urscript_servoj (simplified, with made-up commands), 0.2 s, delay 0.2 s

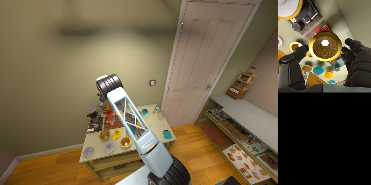R joints -15 54 -11 69 11 58 58, 892 130 251, 1 0 -100, 57 -82 1, 107, tips 0 -64 178, 30 72 178, 0 67 179, -30 72 178. Torso joints 632. Base. Camera 18 163 1000, 73 -38 -58, -46 -89 0
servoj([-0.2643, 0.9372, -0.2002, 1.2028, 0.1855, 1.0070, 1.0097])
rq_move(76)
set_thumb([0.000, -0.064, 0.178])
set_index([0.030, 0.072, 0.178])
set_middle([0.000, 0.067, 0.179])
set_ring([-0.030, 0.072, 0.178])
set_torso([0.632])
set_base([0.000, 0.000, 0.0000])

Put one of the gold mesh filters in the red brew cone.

servoj([-0.2594, 0.9459, -0.1962, 1.2075, 0.1899, 0.9913, 1.0045])
rq_move(100)
set_thumb([0.000, -0.057, 0.178])
set_index([0.030, 0.073, 0.178])
set_middle([0.000, 0.057, 0.180])
set_base([0.000, 0.000, -0.0001])
